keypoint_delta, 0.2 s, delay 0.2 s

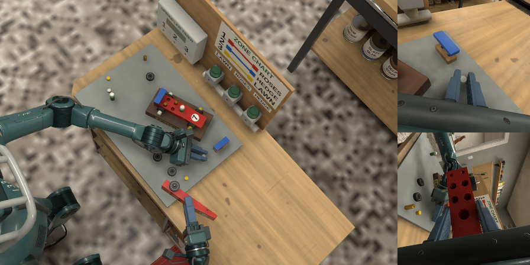R 122 1248 230, -20 0 98, 1 -100 0, 44. L 188 1392 415, 82 57 -9, -10 -1 -99, 13. Base. Camera 1420, 12 94 33, 99 -12 0

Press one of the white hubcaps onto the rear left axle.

R500499500500491500500510500 L500492499501500512499500487 B500500500
